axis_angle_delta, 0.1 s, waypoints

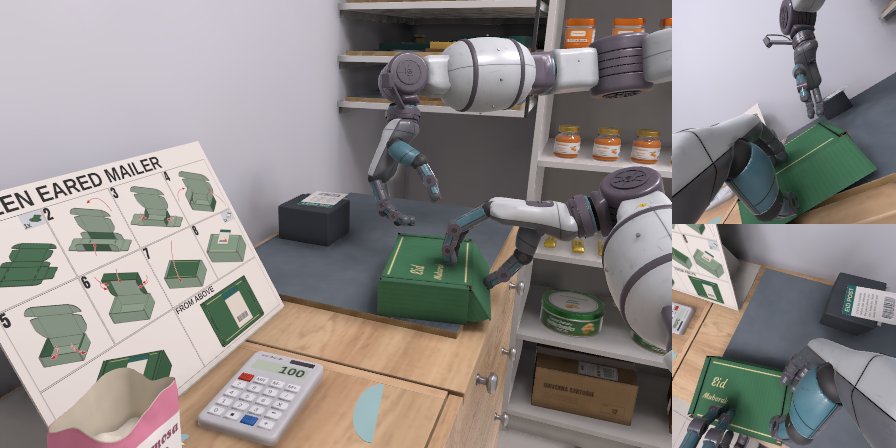R 751 -101 133, -71 32 -63, 69 8 -72, 51, tips 21 22 153, 30 94 154, 6 94 154. L 623 -7 72, 51 11 -85, -83 -17 -53, 53, tips 21 -22 153, 30 -94 155, 6 -96 155. Base. Camera 466 859 422, 40 -86 -31, -90 -43 1

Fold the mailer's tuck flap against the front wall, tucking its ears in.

right position: 0.8 0.9 -0.1; rotation: 0.50 -0.52 0.69 8.7; gripper: 5.1; thumb: 0.0 0.1 0.0; index: 0.0 0.0 0.0; middle: 0.0 -0.1 0.1
left position: 0.2 0.1 -0.8; rotation: 0.46 -0.89 0.06 0.6; gripper: 5.1; thumb: 0.2 0.0 0.1; index: 0.0 0.1 0.0; middle: 0.1 0.6 -0.1
base: 0.1 0.0 0.0
